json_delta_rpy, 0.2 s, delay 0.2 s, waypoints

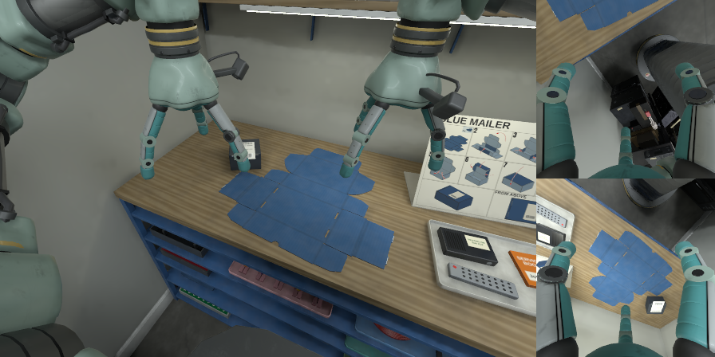R 487 2 1227, 0 0 -100, 0 100 0, 142, tips 0 -82 147, 71 41 147, -71 41 147. L 367 273 1226, -1 -1 -100, 0 -100 1, 142, tips 0 82 147, 71 -41 147, -71 -41 147. Base. Head 23 40. Camera 105 37 1451, 70 30 -64, 40 -92 0

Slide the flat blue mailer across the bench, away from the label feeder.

{"right": {"position": {"x": -1.8, "y": -0.8, "z": 2.0}, "rotation": {"roll": 0.2, "pitch": -0.2, "yaw": 0.0}}, "left": {"position": {"x": -1.8, "y": -0.8, "z": 2.0}, "rotation": {"roll": 0.2, "pitch": -0.2, "yaw": -0.1}}, "base": {"forward": 50.2, "left": 68.0, "turn_left": -1.5}}
